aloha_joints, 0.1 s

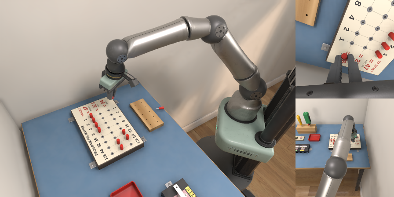R joints -15 38 30 65 -29 73 -123, 610 311 923, 22 -3 -98, 20 98 1, 10. Torso joints 332. Base. Camera 299 847 1499, 20 -69 -70, -95 -31 3
[-0.254, 0.664, 0.531, 1.140, -0.501, 1.279, -2.155, 0.09, 0.332, 0.000, 0.000, 0.000]

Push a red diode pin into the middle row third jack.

[-0.326, 0.808, 0.529, 0.863, -0.353, 1.544, -1.960, 0.00, 0.332, 0.000, 0.000, 0.000]
